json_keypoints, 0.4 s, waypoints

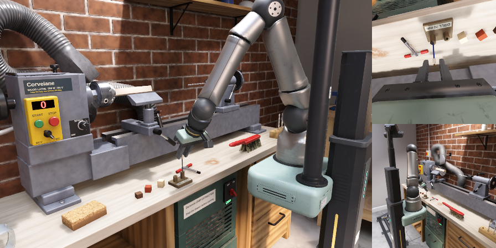R 357 281 108, 53 -6 -85, 11 99 0, 24. Base. Camera -320 955 451, 68 -70 -23, -72 -69 -1
{"arm": {"points": [293.2, 288.3, 209.9, 354.3, 259.5, 108.3, 359.3, 302.8, 108.4]}, "base": [0.0, 0.0, 0.000]}

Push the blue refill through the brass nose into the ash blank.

{"arm": {"points": [293.3, 289.1, 210.6, 355.3, 271.4, 108.9, 357.5, 291.3, 108.8]}}
